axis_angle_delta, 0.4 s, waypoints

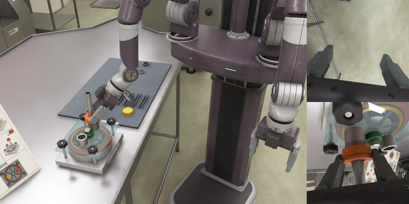R 481 -320 947, 57 -42 -70, 58 81 -1, 55. L 377 313 992, 0 0 -100, 0 100 0, 94. Base. Camera 1070 435 1630, -65 -51 -56, -60 80 -3

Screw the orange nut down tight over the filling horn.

right position: 0.1 0.0 -0.1; rotation: 0.01 -0.01 -1.00 28.4; gripper: 4.5
left position: 0.0 -0.1 0.0
base: 0.0 0.0 0.0
